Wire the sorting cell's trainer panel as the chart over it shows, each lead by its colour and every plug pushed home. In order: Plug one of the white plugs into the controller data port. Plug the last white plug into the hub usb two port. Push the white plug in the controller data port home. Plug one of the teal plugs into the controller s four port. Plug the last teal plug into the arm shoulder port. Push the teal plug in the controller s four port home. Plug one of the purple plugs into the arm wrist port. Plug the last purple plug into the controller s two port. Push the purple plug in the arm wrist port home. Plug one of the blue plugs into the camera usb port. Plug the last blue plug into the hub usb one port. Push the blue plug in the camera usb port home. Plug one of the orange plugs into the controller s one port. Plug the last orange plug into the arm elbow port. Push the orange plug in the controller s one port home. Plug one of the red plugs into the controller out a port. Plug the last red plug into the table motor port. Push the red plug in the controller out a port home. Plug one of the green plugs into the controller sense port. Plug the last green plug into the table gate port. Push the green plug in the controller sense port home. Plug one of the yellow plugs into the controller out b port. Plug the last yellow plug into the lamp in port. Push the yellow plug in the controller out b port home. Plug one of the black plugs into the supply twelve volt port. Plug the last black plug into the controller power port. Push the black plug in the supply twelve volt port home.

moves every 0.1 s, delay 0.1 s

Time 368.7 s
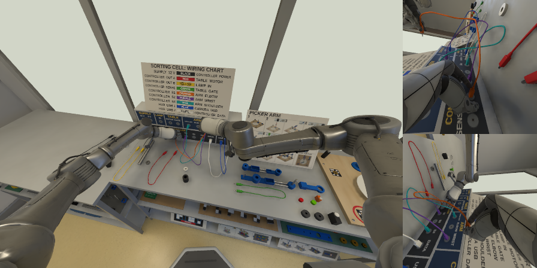C544 R505609375501563578404480518000t517540634i518560636m507548568r489546560e613566315 L458659409531571564405520523027t513483635i516426636m507452578r489457571e394602306

Rt506533485 Lt500501500
Rt506533485 L499497499t500498500
Rt506533485 L498494497500500500500t501496500
Rt506533485 L497489493499500500500t501494500
R500499499t506533485 L496483488t502492499
R498501500t506533485 L494476484499500500500t501493499
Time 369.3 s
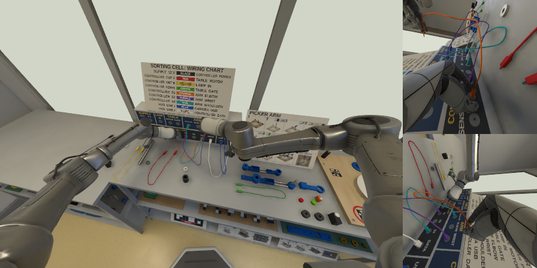C544 R505609375501563578404480518000t517540634i518560636m507548568r489546560e613566315 L457657408530571564405520523024t514480635i516426636m507453580r489457571e392601304

R495504501t506533485 L494468483498500500500t501495499e475482493
R491508503 L494460484e474475495
R487512506 L494452487
R484516509 L494448489
R481520511 L495448490
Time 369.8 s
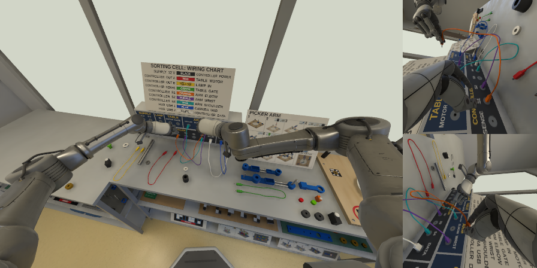C544 R502613377501563578404480518000t517540634i518560636m507548568r489546560e610569317 L453640401530572562405521522017t515473634i516426636m507453580r489457571e378591300

R478523513 L496451490
R477525515 L497458492e488475499
R480526518 L497467493e491480499
R487524519 L498478496
R495519520 L500488497
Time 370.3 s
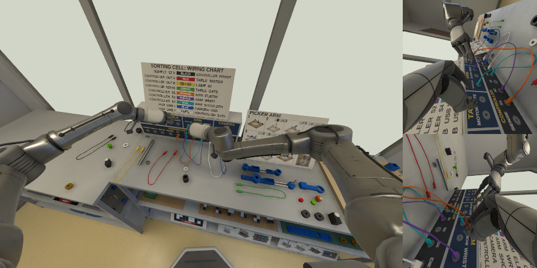C544 R491625385502563578404480518000t517540634i518560636m507548568r489546560e598580321 L451618397530572563405521522017t515472634i516426636m507453580r489457571e369578298

R501515519
R505513517
R504509513
R503504509
Re498500501
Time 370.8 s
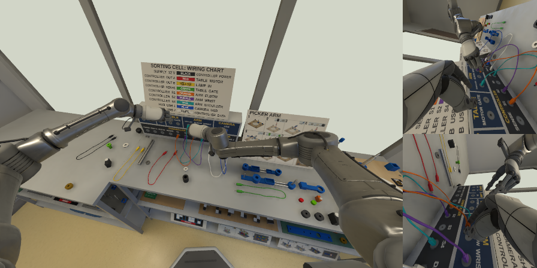C544 R490634395502563578404480518000t517540634i518560636m507548568r489546560e593587321 L451615396530572562405521522017t515472634i516426636m507453580r489457571e368576297

R501500500
hold
hold
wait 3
L502499498
hold
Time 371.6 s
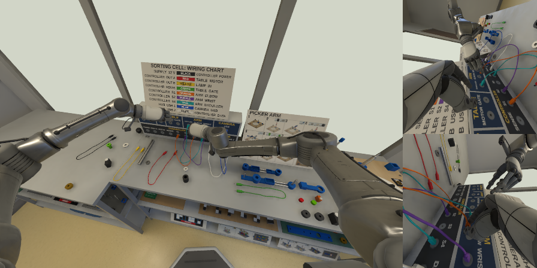C544 R490634396501563578404480518000t517540634i518560636m507548568r489546560e593586321 L451615396530572562405521522017t515472634i516426636m507453580r489457571e368576297

hold
R501499499500499500500
R503498502500497500500
R505498506500496500500
R504498507500497500500
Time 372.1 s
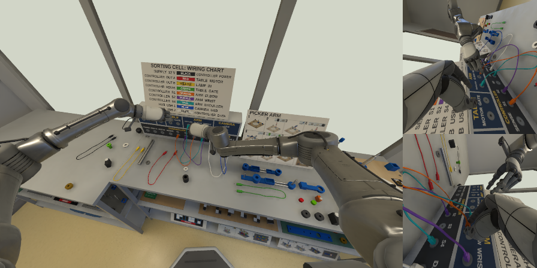C544 R491634397499563578403480515000t517540634i518560636m507548568r489546560e594586321 L451615396530572562405521522017t515472634i516426636m507453580r489457571e368576297

R503499506
R502499505
R502498505
R502498505
R503498505
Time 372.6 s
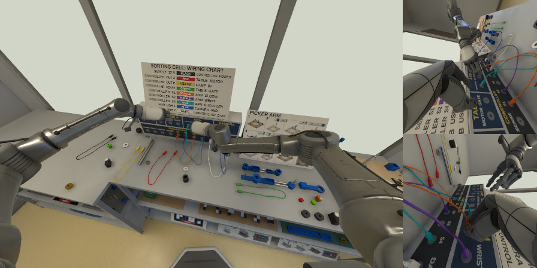C544 R492634400498563577403480514000t517540634i518560636m507548568r489546560e594585321 L451615396530572562405521522017t515472634i516426636m507453580r489457571e368576298

R503499505
hold
R502499502
hold
R502499502501499500500
R503499505502495500500
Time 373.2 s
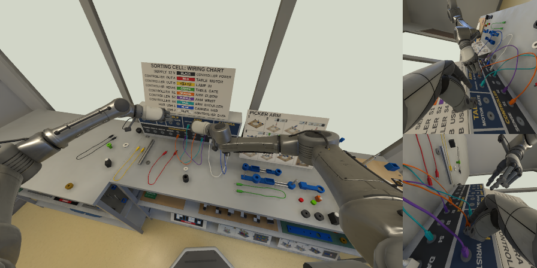C544 R492634401498563577403480514000t517540634i518560636m507548568r489546560e594585321 L451615396530572562405521522017t515472634i516426636m507453580r489457571e368576298

R504499507502492500500
R505499508502492500500
R505499508502495500500
R504499508502496500500
R504498508501497499500
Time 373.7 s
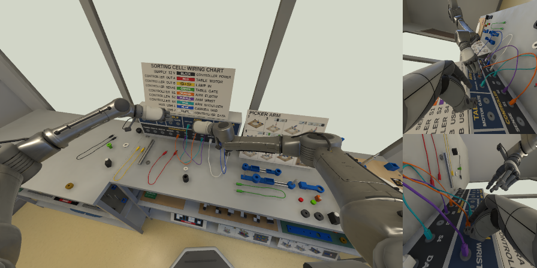C544 R493634402490562578402480503000t517541634i518561636m507548568r489546560e595587320 L451615397530572562405521522017t515472634i516426636m507453580r489457571e368577298

R504498508501497500500t504532485
R503499507501497500500t504531485
R502499506501500500500t504531485
R502498507501503500500t504531485
R501498505500505500500t504530485
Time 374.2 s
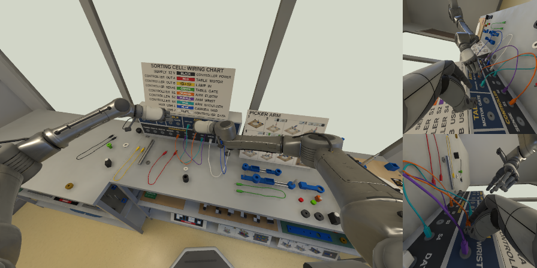C544 R493634403486561578402480498000t517542634i517562636m507548568r489546560e596587320 L451615397530572562405521522017t515472634i516426636m507453580r489457571e368576298

R500498503500505500500t502523490i505472487
Rt501508498i502490497
R501498502t500500501i500501500
R502498502500501500500t500500499
Rt500500499i499500500
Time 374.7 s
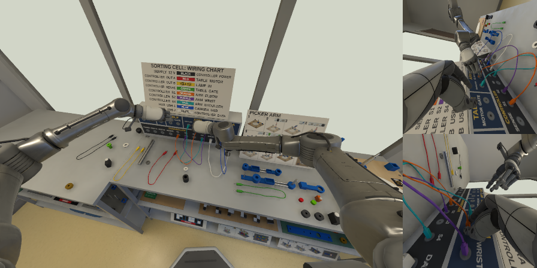C544 R493634402490562578402480504000t517540634i518563637m507548568r489546560e595587320 L451615397530572562405521522017t515472634i516426636m507453580r489457571e368576298

Rt500499499i500500499
Rt500497500i500502499
Rt499493501i499506499m500499503r500499503
Rt498487501i499510499m500499505r500499506
Rt497483501m500497506r500499507
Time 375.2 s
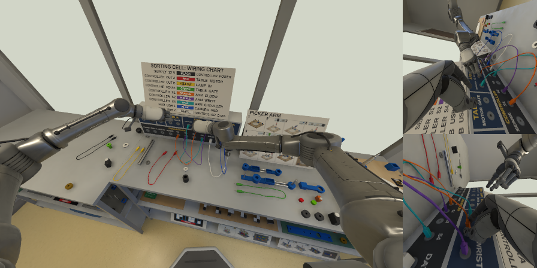C544 R493634403491562578402480504002t517539633i517566636m507548568r489546560e595586320 L451615396530572562405521522017t515472634i516426636m507453580r489457571e368576298

Rt497483501i499504500m500500507r500499506
Rt498484501r500499505
R502500502t498487501i500499500m499501505r500499504
R500500500500505500500t498488502m499500502
R499500498499510500500t498489502m500500502
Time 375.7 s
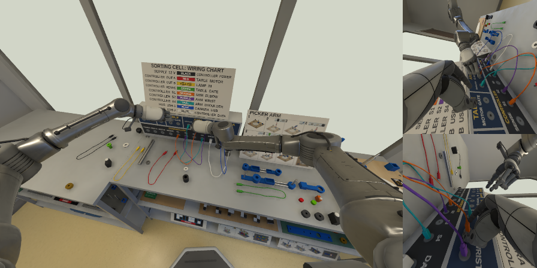C544 R493634402491562578402480504017t515528633i516574636m507547577r489544570e595586320 L451615396530572562405521522017t515472634i516426636m507453580r489457571e368576298

R500500498499508500500t498490502m500500502e493496505
Rt499495501
Rt500499500
Rt500501500
R501498498t501502500
